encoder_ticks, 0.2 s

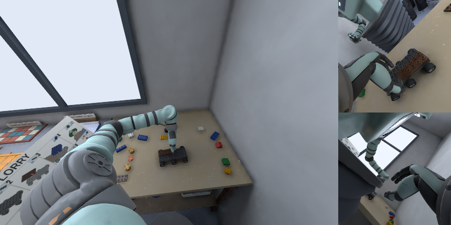R joints -33 33 -11 136 136 -58 -81, 198 -102 156, 29 82 -50, 17 47 87, 35, tips 13 16 104, 18 63 106, 4 64 105. L joints 33 59 -34 90 140 -119 -63, 379 305 63, -1 0 -100, 65 76 0, 23, tips 14 -15 91, 13 -64 92, 5 -36 62. Torso joints 282. Base. Head 40 35. Camera 103 57 622, 58 53 -63, 64 -77 -5
1674,2422,1922,3595,3597,1388,1131,35,13,16,104,18,63,106,4,64,105,2426,2716,1663,3076,3641,700,1330,23,14,-15,91,13,-64,92,5,-36,62,282,0,0,2048,2503,2447

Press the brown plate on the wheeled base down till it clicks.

1674,2422,1922,3594,3598,1388,1131,35,13,15,104,18,63,106,4,64,105,2426,2716,1664,3076,3641,700,1330,19,35,-28,94,13,-79,97,5,-35,75,282,0,0,2048,2503,2447
